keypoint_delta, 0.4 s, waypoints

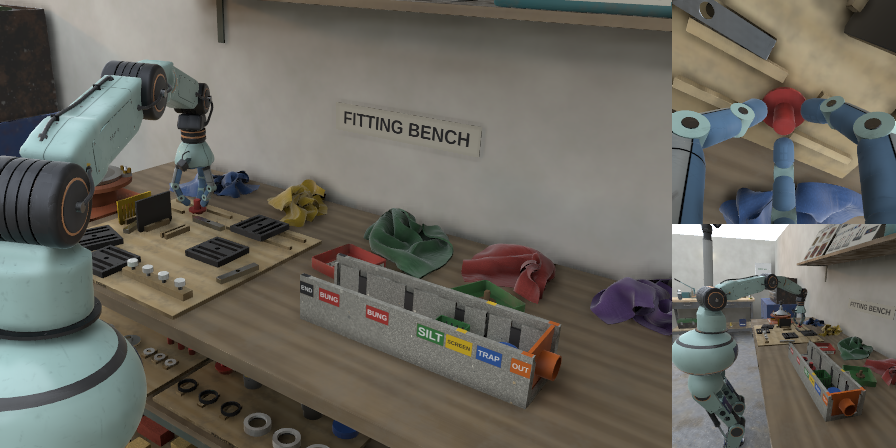R -333 571 1562, -1 100 1, -81 -1 59, 32, tips 0 -24 147, 21 12 147, -21 12 146. Base. Camera 616, 1 37 93, 100 -2 0

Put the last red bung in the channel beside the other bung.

R500500501486499508514500488t500509500i491495500m508496501 B500500500
